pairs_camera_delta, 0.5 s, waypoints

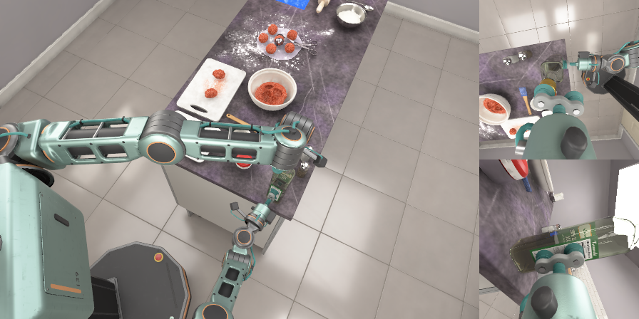R 118 118 1088, 56 -72 40, 4 -46 -89, 0. L 127 13 908, -2 44 90, -77 56 -30, 0. Camera 2001, 4 -45 -89

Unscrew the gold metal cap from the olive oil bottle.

R: position x=+1 y=+0 z=+0 rotation rx=-0.2 ry=-0.2 rz=-0.3 | L: position x=+8 y=+6 z=-7 rotation rx=+0.4 ry=-13.5 rz=-25.7
